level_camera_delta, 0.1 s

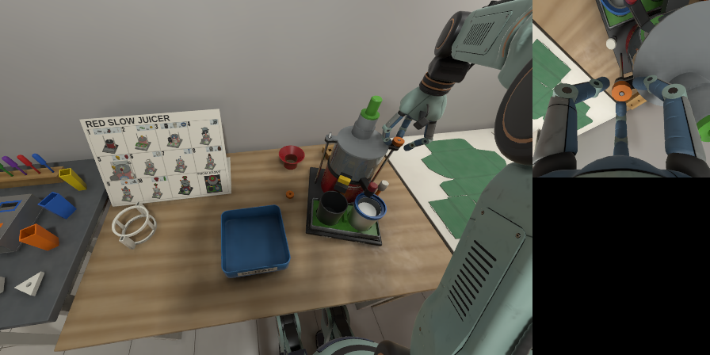R 373 388 448, 0 100 0, -52 0 85, 39, tips 0 -27 146, 24 14 146, -24 13 146. Base. Head -8 51. Camera 644, 0 78 63, 100 0 0

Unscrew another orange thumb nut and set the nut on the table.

R500500500500555500499t500500500i499500500m500500500 B500500500 E501500
